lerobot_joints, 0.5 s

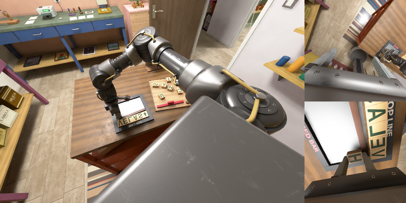R joints 89 17 -112 94 -68 -2 97, 503 -143 898, 0 0 -100, -94 35 0, 43. L joints 137 6 -143 62 -79 62 128, 583 238 1314, 1 0 -100, 0 -100 0, 110. Torso joints 798. Base. Head -43 53. Camera 88 -51 1489, 45 -41 -79, -68 -73 -1
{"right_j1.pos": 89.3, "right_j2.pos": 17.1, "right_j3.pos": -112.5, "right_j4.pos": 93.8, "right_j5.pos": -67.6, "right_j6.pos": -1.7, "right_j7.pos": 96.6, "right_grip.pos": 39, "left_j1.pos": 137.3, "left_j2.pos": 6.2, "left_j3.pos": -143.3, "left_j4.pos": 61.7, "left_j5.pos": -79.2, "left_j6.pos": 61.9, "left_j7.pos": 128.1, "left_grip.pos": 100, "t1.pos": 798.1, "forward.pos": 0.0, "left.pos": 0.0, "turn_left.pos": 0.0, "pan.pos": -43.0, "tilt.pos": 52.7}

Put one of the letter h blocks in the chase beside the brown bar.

{"right_j1.pos": 88.9, "right_j2.pos": 16.6, "right_j3.pos": -112.2, "right_j4.pos": 94.6, "right_j5.pos": -67.8, "right_j6.pos": -2.3, "right_j7.pos": 97.9, "right_grip.pos": 32, "left_j1.pos": 137.3, "left_j2.pos": 6.2, "left_j3.pos": -143.3, "left_j4.pos": 61.8, "left_j5.pos": -79.2, "left_j6.pos": 61.8, "left_j7.pos": 128.1, "left_grip.pos": 100, "t1.pos": 798.1, "forward.pos": 0.0, "left.pos": -0.1, "turn_left.pos": 0.0, "pan.pos": -43.0, "tilt.pos": 52.6}
